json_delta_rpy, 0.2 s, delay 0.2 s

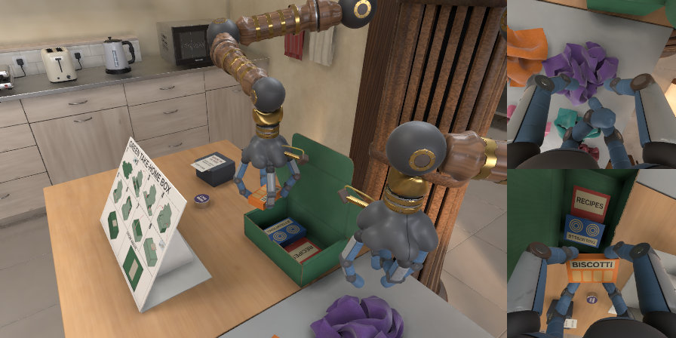R 603 -100 966, -1 -1 -100, 83 -56 0, 75, tips 0 -47 178, 46 -1 178, -2 48 178, -49 1 178. L 646 286 981, -1 1 -100, -69 -73 0, 0, tips 0 45 179, 45 0 179, 0 25 114, -5 0 175. Base. Camera 1117 470 1487, -55 -67 -50, -77 64 -1

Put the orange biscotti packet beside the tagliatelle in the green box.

{"right": {"position": {"x": -6.1, "y": 45.1, "z": -16.3}, "rotation": {"roll": -0.1, "pitch": 0.0, "yaw": -5.4}, "grip": 0.31}, "left": {"position": {"x": 0.1, "y": 0.7, "z": -0.2}}}
